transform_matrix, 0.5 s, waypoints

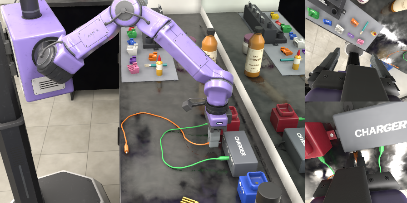R 461 -568 34, 0 0 -100, -35 -94 0, 11. L 476 53 305, 0 0 -100, 0 -100 0, 94. Base. Camera -99 -1347 817, 34 76 -56, 91 -42 -1
right matrix: 0.939 -0.345 0.001 0.461 -0.345 -0.938 -0.003 -0.568 0.002 0.003 -1.000 0.034; gripper: 0.011
left matrix: 1.000 0.000 0.000 0.476 0.000 -1.000 0.000 0.053 0.000 0.000 -1.000 0.305; gripper: 0.094
base: 0.000 0.000 0.000

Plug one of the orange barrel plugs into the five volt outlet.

right matrix: 0.938 -0.345 0.001 0.471 -0.345 -0.938 -0.003 -0.572 0.002 0.003 -1.000 0.034; gripper: 0.000
